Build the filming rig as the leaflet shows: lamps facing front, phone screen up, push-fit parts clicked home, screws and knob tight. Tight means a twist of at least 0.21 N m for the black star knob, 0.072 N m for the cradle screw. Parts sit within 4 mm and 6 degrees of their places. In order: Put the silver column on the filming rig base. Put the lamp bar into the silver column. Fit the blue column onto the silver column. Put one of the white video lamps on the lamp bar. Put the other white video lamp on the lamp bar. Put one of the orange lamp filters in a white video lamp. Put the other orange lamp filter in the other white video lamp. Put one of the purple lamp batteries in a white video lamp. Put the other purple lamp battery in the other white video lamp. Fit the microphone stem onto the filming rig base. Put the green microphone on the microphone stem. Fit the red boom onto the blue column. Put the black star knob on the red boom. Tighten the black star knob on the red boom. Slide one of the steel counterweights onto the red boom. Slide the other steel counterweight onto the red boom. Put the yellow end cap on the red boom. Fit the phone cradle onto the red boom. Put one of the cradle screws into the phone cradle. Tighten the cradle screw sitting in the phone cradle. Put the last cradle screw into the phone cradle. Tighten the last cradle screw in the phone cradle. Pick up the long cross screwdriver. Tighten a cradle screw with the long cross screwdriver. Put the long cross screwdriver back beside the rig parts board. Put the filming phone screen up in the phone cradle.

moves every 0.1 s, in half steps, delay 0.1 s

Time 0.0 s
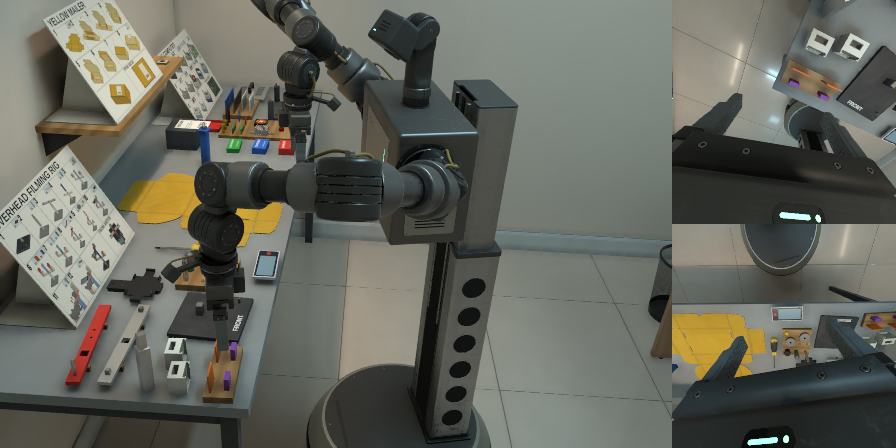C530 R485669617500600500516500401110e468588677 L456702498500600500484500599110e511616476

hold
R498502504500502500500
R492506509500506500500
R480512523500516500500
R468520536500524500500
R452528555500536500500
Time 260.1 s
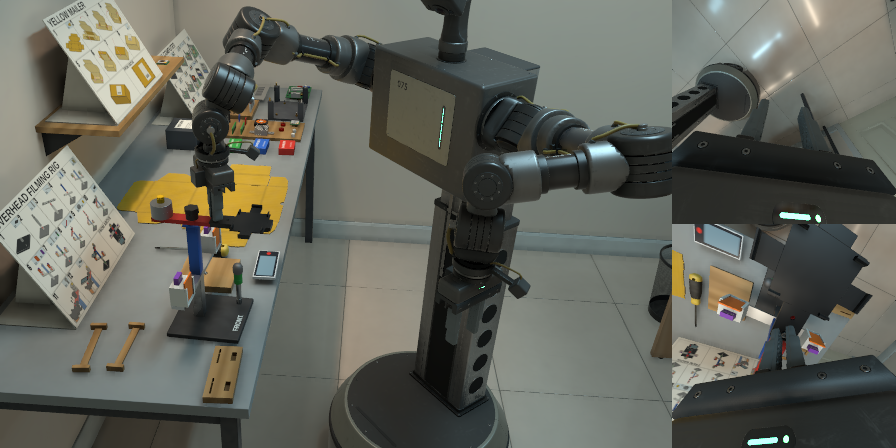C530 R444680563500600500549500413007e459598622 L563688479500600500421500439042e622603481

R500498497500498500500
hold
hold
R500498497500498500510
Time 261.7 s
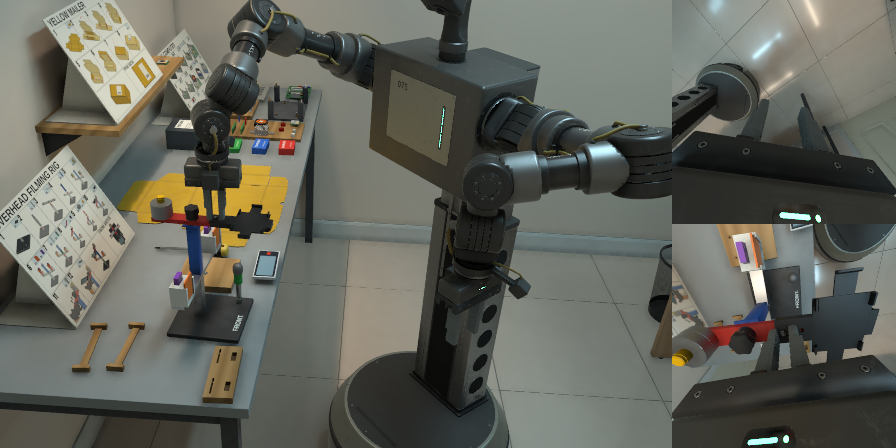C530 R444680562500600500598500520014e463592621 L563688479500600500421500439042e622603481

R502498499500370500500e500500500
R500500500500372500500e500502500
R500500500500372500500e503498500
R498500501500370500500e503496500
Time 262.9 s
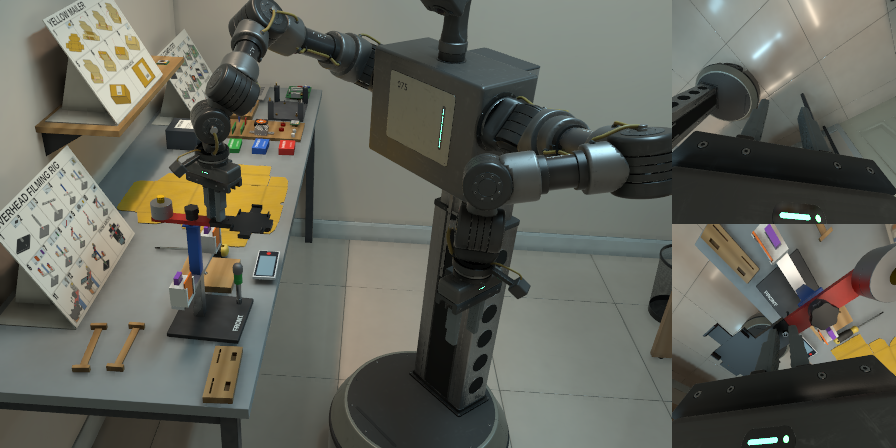C530 R444680562500600500405500532014e463592621 L563688479500600500421500439042e622603481

R500500500500370500500e498500501
R500500500500370500500e500500500
R500500500500370500500e501498502
R500500500500378500486e500500500
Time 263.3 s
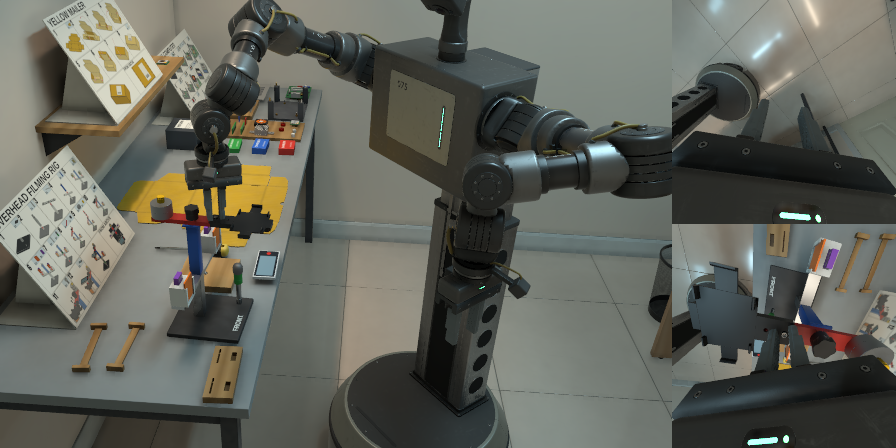C530 R444680562500600500414500449014e463591621 L563688479500600500421500439042e622603481

R501498502500418500500
R501500502500464500500
hold
R500500500500508500500
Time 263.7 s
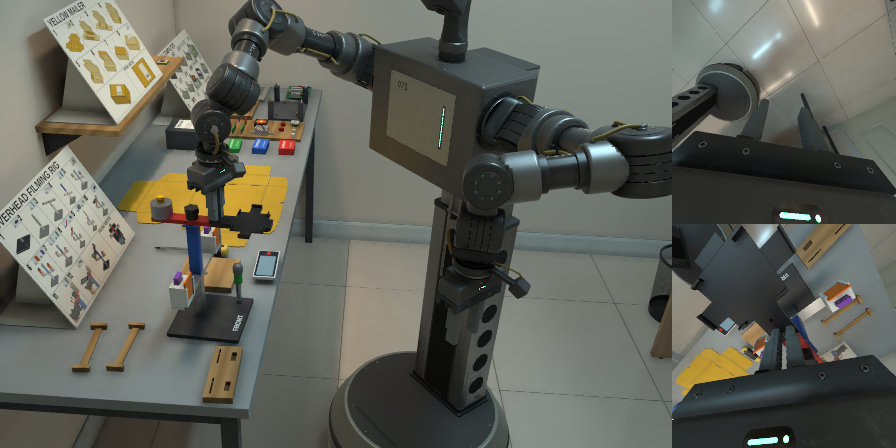C530 R444680562500600500447500415007e463591621 L563688479500600500421500439042e622603481

R500500500500548500500
R500500500500594500500
R500500500499622498500
R500500500499628498500
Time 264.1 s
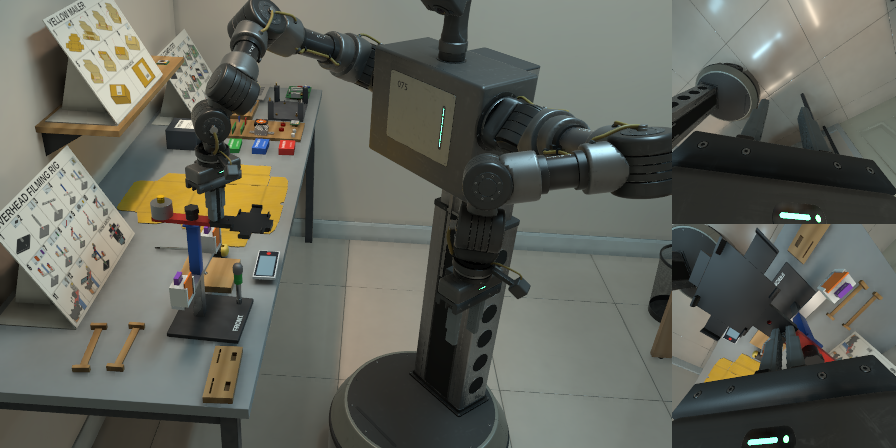C530 R444680562499600500418500443007e461594621 L563688479500600500421500439042e622603481

R500500500500630500500e492520499
R501500502502630499500e500506497
R501500502500630500500e500500500
R501498502500628500500e500500500
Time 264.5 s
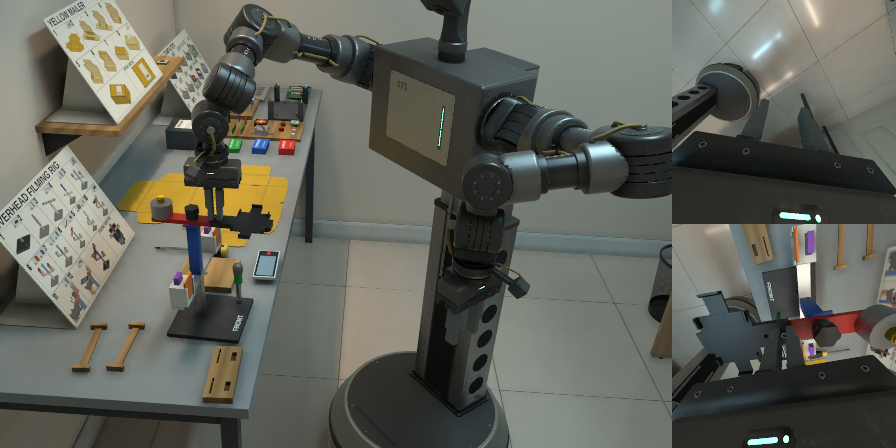C530 R444680562500600500403500526007e460597621 L563688479500600500421500439042e622603481

R501498502500628500500e498502501
R503498500500630500500e503498497
R503498500500630500500e502500499
R503498500500630500500e500502497
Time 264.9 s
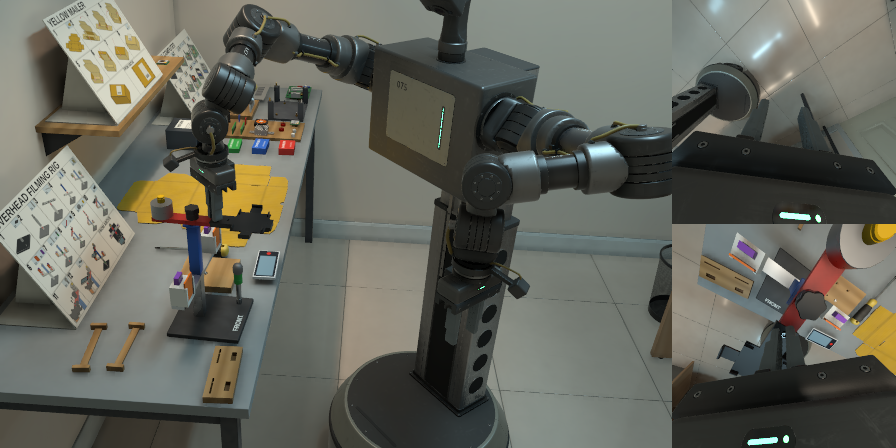C530 R444680562500600500457500590007e460597621 L563688479500600500421500439042e622603481

R504498499499628498500e499502498
R504498499499630498500e502496499
R504498499499628498500e502498499
R503498497500628500500e500502500
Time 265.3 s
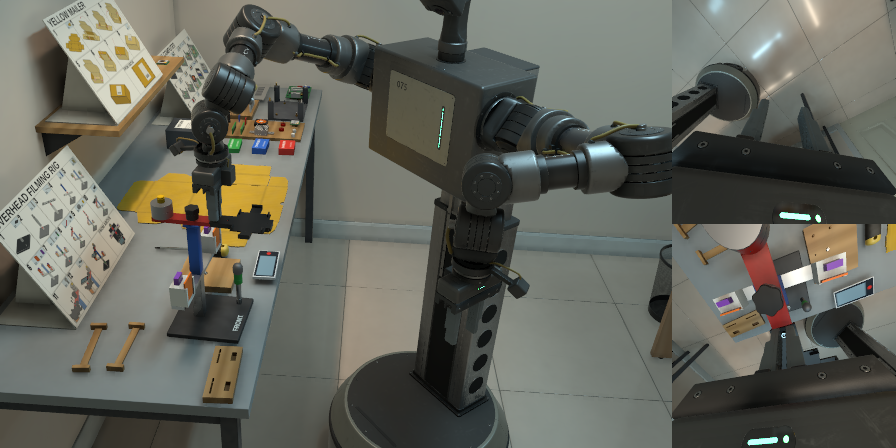C530 R444680563500600500541500591007e460597621 L563688479500600500421500439042e622603481

R503498497500630500500e500502497
R503498497500630500500e503496497
R503498497499630498500e501496502
R502498496497630500500e498500501
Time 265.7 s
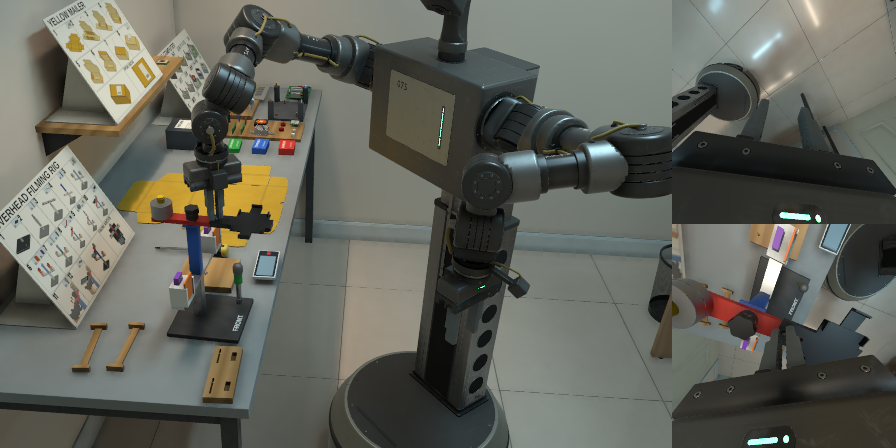C530 R444680563500600501596500528007e460597621 L563688479500600500421500439042e622603481

R502498496498630501500e498502501
R502498496500630500500e501498502
R500498497499630498500
R502498499499620498500e493512501
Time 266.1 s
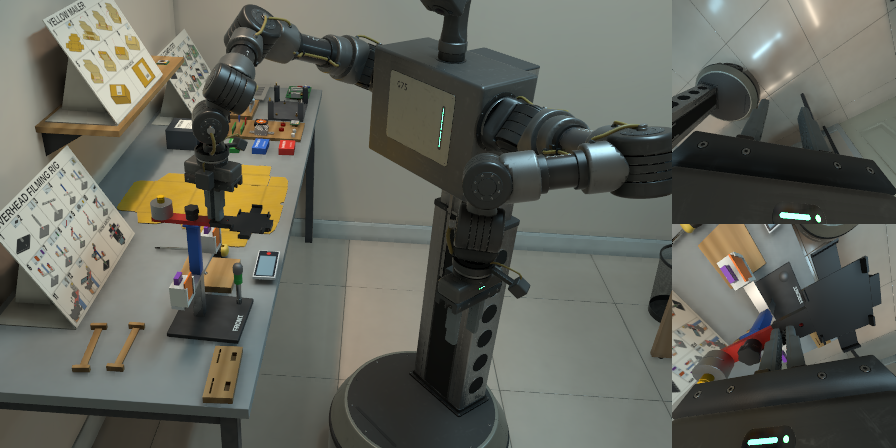C530 R444680562500600500583500445008e460597621 L563688479500600500421500439042e622603481

R503498500500582500500
R503498500500538500500
hold
hold
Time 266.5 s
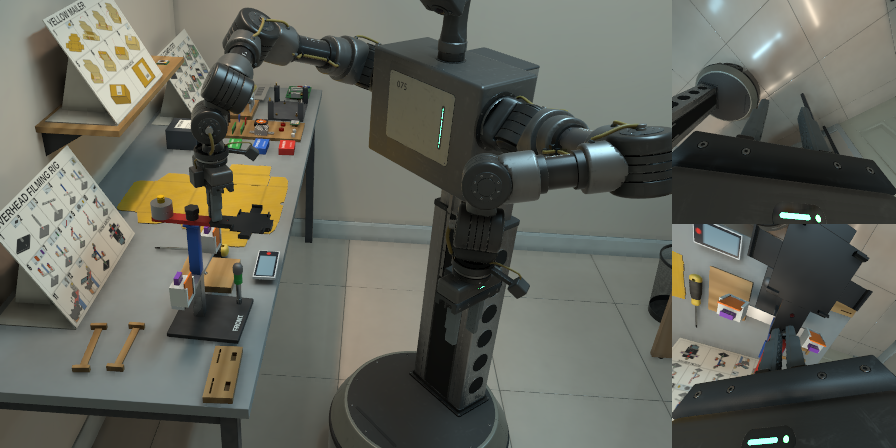C530 R444680562500600500549500413007e459599621 L563688479500600500421500439042e622603481

hold
R503498500500500500510
R503498500500500500508
hold
hold
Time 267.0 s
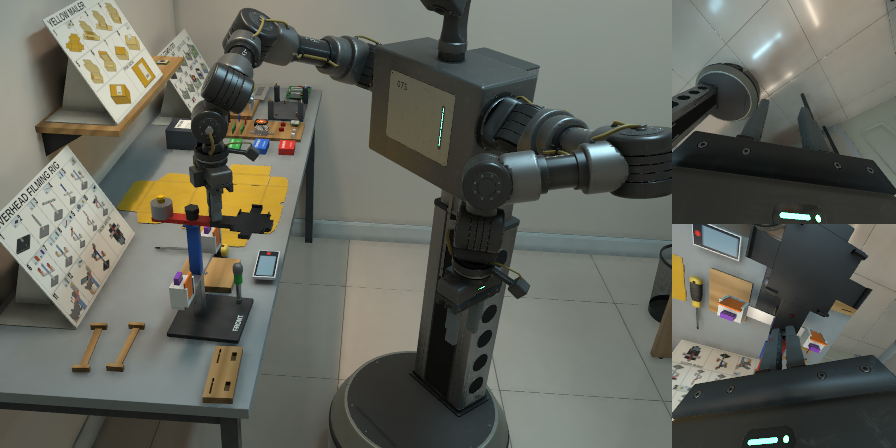C530 R444680562500600500548500412015e459599621 L563688479500600500421500439042e622603481

hold
hold
hold
R500500500
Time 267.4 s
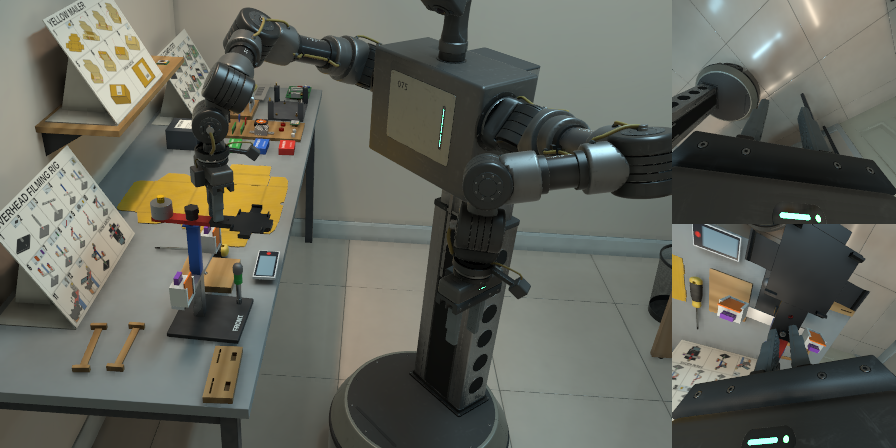C530 R444680562500600500549500413015e459599621 L563688479500600500421500439042e622603481

hold
hold
R500490500500498500500
R498480501500494500500e508480501
R500472506502474496500e517466501
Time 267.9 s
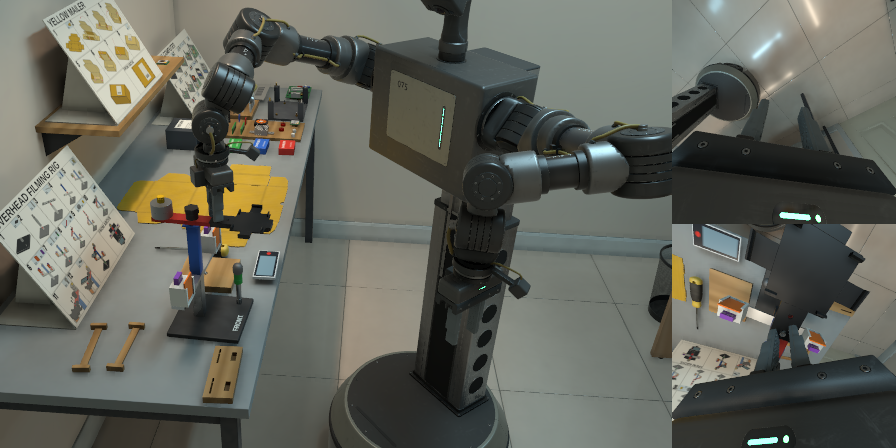C530 R444679562500600500549500413015e460597621 L563688479500600500421500439042e622603481

R503472513505450493500
R502476517506430492500
R500484518508422493500
R499492520510418494500
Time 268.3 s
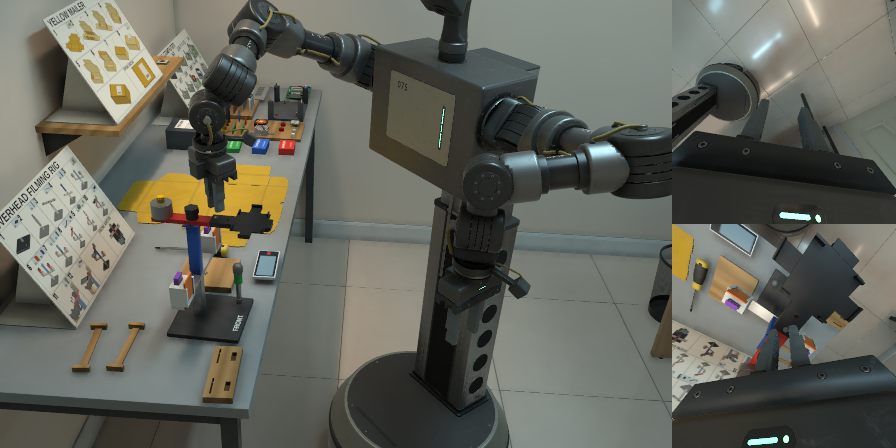C530 R444674564503600504576500435015e464591620 L563688479500600500421500439042e622603481

R500494521512416495500
R500496524512416495500
R498496528511418498503
R496500535513418499500e514480498
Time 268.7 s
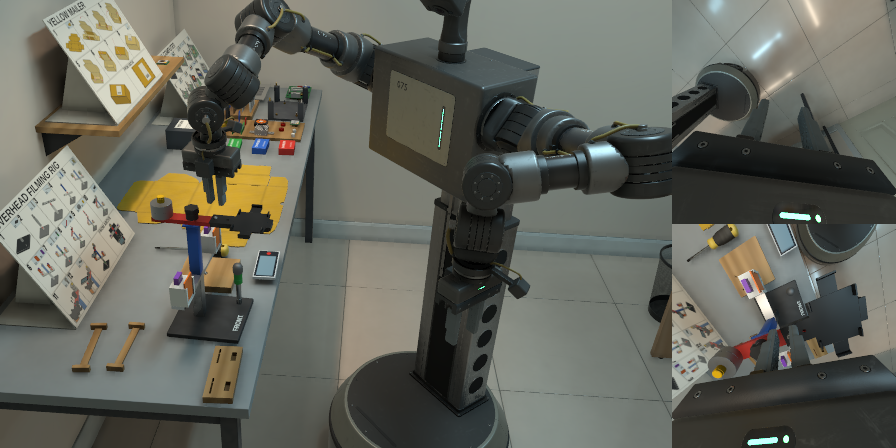C530 R444673569502599513599500485015e469588617 L563688479500600500421500439042e622603481

R494504542513418502500e505478512
R492512555513418502500e488480529
R491516566512418505500e477476547
R493524583511420506500e459482565
